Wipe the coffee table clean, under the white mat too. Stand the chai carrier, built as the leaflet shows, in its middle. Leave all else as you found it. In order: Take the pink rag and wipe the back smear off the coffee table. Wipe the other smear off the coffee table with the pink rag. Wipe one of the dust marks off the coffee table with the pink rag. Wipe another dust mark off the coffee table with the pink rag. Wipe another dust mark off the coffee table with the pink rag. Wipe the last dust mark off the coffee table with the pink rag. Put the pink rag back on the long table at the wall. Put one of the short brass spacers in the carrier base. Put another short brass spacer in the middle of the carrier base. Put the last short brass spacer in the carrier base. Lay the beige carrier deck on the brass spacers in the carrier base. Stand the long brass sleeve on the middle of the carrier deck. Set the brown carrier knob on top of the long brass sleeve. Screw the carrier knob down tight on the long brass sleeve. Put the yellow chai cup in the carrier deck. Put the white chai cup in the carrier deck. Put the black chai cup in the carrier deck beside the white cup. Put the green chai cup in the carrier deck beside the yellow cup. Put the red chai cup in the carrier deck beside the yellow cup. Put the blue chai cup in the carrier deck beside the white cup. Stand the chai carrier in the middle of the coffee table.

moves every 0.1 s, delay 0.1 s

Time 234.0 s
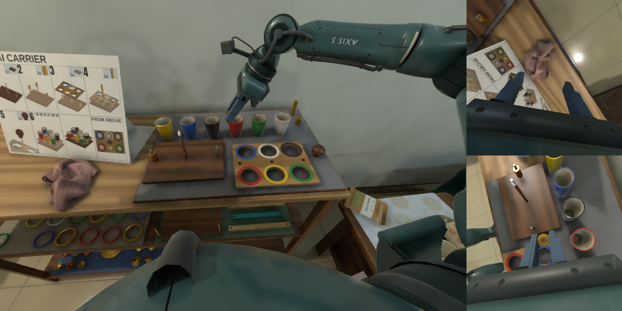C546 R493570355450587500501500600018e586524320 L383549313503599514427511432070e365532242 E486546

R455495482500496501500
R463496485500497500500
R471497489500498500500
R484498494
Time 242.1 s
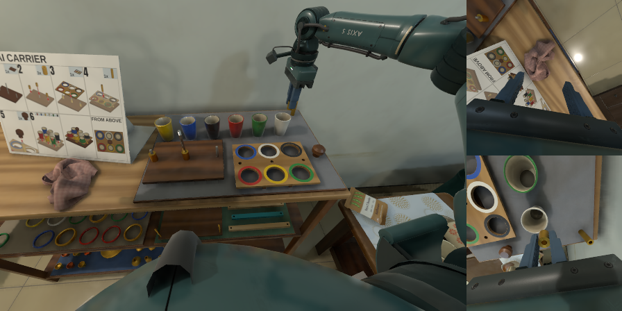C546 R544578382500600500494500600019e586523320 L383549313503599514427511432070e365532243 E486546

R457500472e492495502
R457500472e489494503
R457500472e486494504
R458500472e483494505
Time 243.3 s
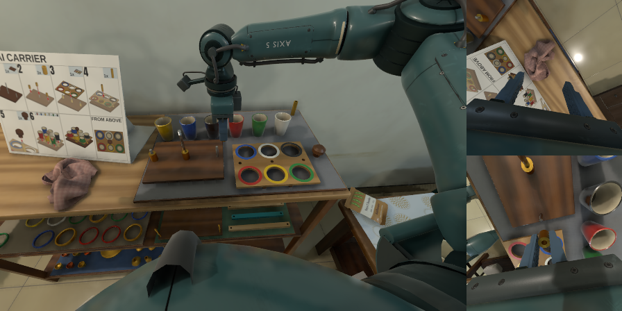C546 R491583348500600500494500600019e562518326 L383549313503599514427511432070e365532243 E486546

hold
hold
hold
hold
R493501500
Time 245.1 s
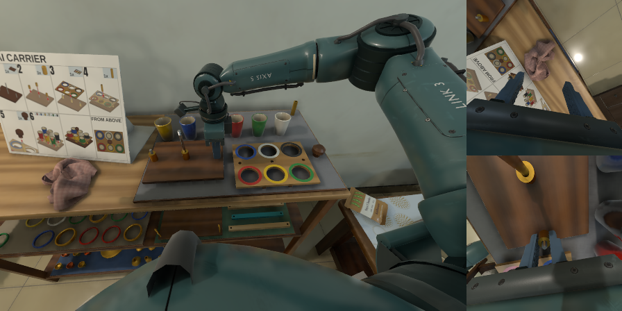C546 R487597347500600500494500600019e556524329 L383549313503599514427511432070e365532243 E486546

hold
hold
R504496499500500500530
R511489498
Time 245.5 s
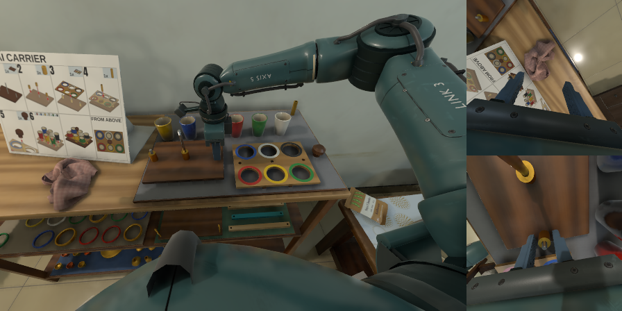C546 R487597347500600500494500600034e557524328 L383549313503599514427511432070e365532243 E486546

R523486496
R536491494
R544497492
R546498492e543496487
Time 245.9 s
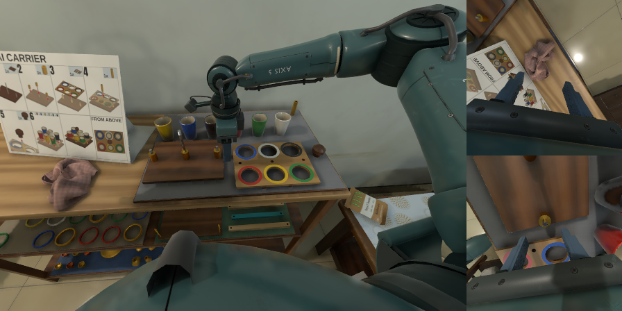C546 R497593345500600500494500600060e567522326 L383549313503599514427512432070e365532243 E486546

R547497492
R546497492
R541498492
R533499494
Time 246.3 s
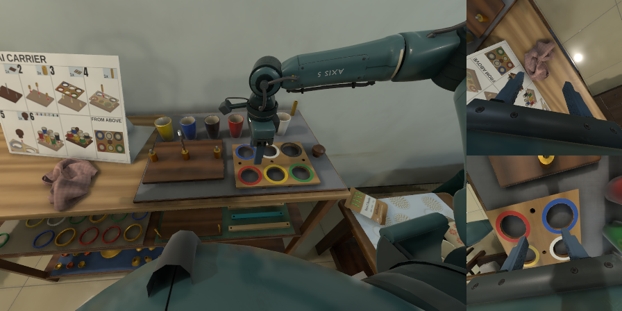C546 R517592341500600500494500600060e587521319 L383549313503599514427512432070e365532242 E486546

R522499496
hold
R501500500
hold
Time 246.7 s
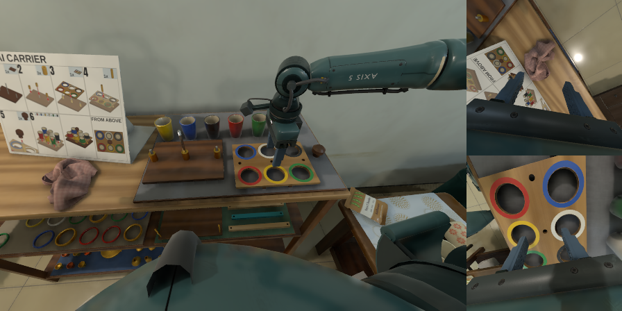C546 R527592339500600500494500600060e596523314 L383549313503599514427511432070e365532242 E486546

hold
R501507501500501500500
R501514501
R501516501
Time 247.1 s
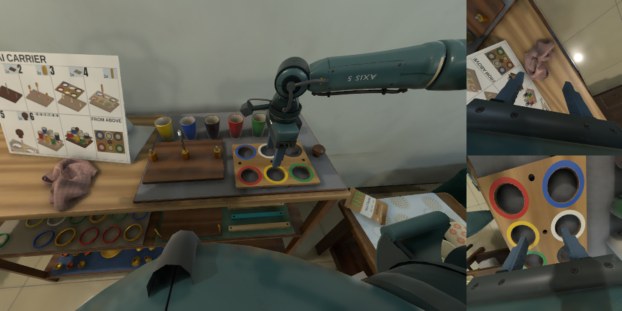C546 R527593339500600500494500600060e596523314 L383549313503599514427511432070e365532243 E486546

R501515500500500500460
R500510500501500500460e498499501
R500505500500500500460e498498501
R500501500500500500460
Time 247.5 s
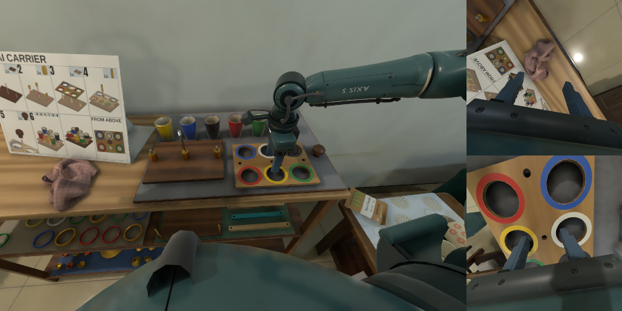C546 R527599339500600500495500600051e595525315 L383549313503599514427511432070e365532242 E486546

R500501500500500500460
R500501500500500500490
R500501500500500500490
R500501500500500500490
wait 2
R500486500
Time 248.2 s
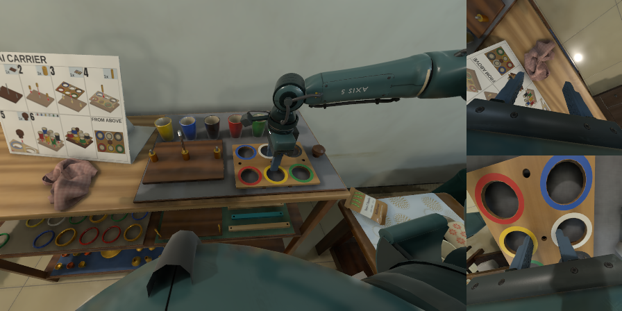C546 R527600340500600500495500600041e595525315 L383550313503599514427511432070e365532242 E486546

R500469500
R498457500
R494453499
R483454498e487478501
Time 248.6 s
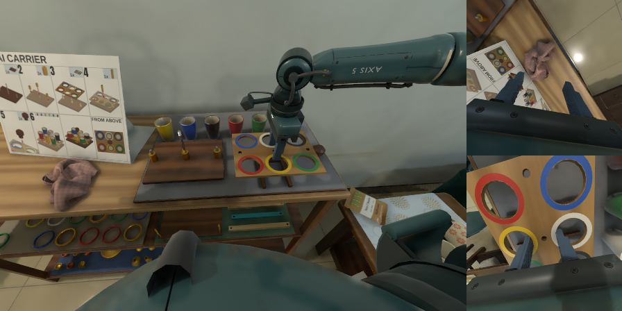C546 R526583339500600500495500600041e595520313 L383550313503599514427511432070e365532242 E486546

R472462497e477477506
R461474495e467481511
R454486494e460485514
R450494494e456489515
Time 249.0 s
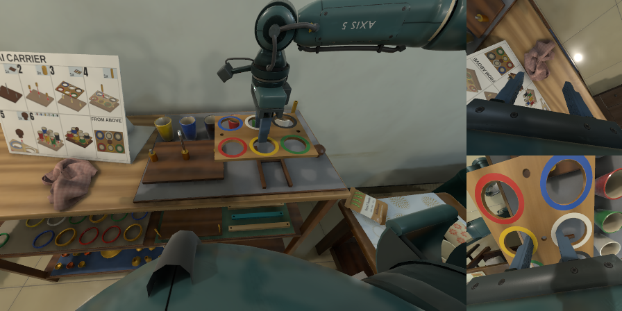C546 R510570338501600500495500600041e581510318 L383549313503599514427511432070e365532243 E486546

R450499494e455493513
R450500494e454495510
R451499494500501501500e455497507
R458499494e461498504
